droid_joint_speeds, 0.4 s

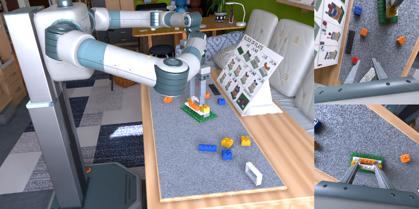R joints 77 34 -81 105 -100 94 46, 584 -149 87, 0 0 -100, -40 92 0, 63. L joints 81 29 -79 98 -98 97 1, 622 125 124, 0 0 -100, -92 -40 0, 43. Torso joints 712. Base. Camera 359 -1202 630, 4 88 -47, 100 -8 -6

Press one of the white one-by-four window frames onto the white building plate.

[-0.03, -0.01, -0.01, -0.02, -0.03, -0.02, -0.01, 0.59, 0.00, 0.00, 0.00, -0.01, 0.00, 0.00, 0.00, 0.66, 0.000, 0.000, 0.000, 0.000]
